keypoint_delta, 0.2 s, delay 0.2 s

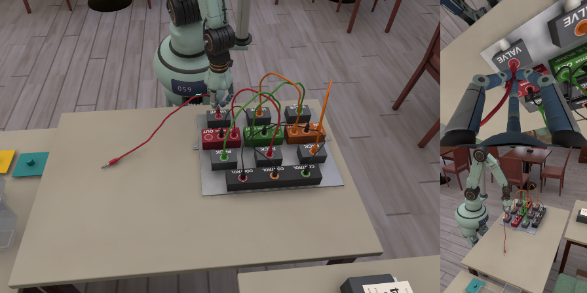R 3 774 854, 0 100 -2, 58 -1 -81, 9, tips 0 -12 147, 11 6 146, -11 7 147. Base. Camera 884, 1 76 65, 100 -1 0

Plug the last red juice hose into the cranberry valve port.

R500508501503500496497501504t500499500i494497500m499500500
